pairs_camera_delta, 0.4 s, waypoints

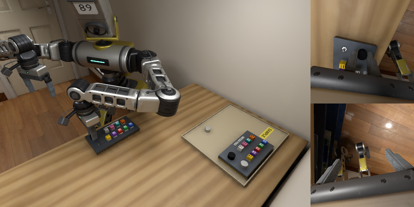R -496 -52 787, 0 80 60, -95 -19 26, 110. L -248 124 711, 0 81 59, -65 -45 61, 23. Base. Camera 563, 0 -80 -59

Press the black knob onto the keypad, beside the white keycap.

R: position x=+0 y=+0 z=+0 | L: position x=+0 y=+0 z=+0 rotation rx=+0.0 ry=+0.1 rz=+0.0 grip=+15
